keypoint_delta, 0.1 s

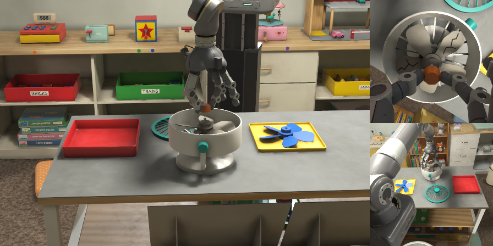R 55 555 1509, 0 100 0, 80 0 60, 25, tips 0 -25 176, 30 95 176, 0 23 178, -30 95 177. Base. Camera 747, 0 38 93, 100 1 0

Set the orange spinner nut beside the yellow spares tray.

R502492506512500508488500490t500513495i500500500m500479492r500500500 B500500500
